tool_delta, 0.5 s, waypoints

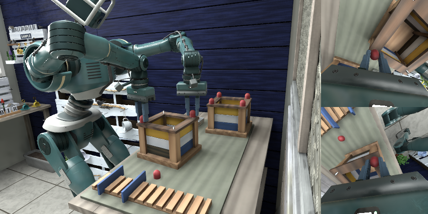R -85 276 858, 1 100 0, -71 0 70, 24. L 112 276 891, 1 100 1, -96 0 27, 24. Base. Camera 451, -2 27 96, 100 6 0

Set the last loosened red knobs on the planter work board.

R501499500500500372492 L500500501500500372492 B500500500
